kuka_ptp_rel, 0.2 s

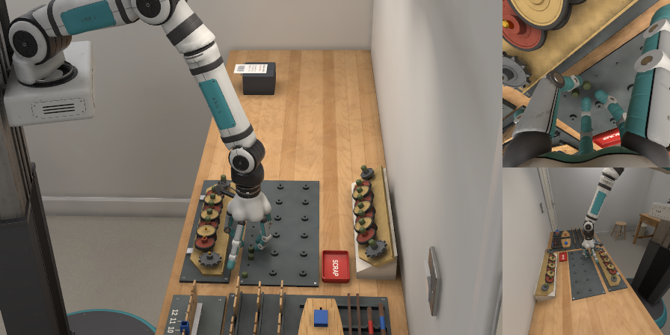R joints 31 63 94 0 22 -17, 505 -272 29, 0 0 -100, 97 -25 0, 30, tips 0 -23 147, 111 -36 131, 14 19 147, -14 18 147, -112 -37 130. Torso joints 877. Base. Camera 293 -1779 1173, 12 84 -52, 99 -17 -4

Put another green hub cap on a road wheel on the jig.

PTP_REL {A1 -0.11, A2 1.19, A3 -0.87, A4 0.00, A5 -0.33, A6 0.12}
GRIP(19.9)
SET_thumb({thumb_x 0.0, thumb_y 2.1, thumb_z 0.1})
SET_middle({middle_x -0.7, middle_y -0.9, middle_z 0.1})
SET_ring({ring_x 1.8, ring_y -1.4, ring_z 0.1})
